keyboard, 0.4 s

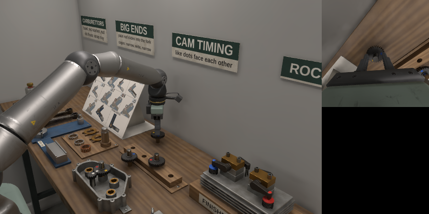R -17 537 1071, 0 100 0, -4 0 -100, 40. Camera 597, 0 38 93, 100 1 0

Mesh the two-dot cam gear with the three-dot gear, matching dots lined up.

> f1 x40
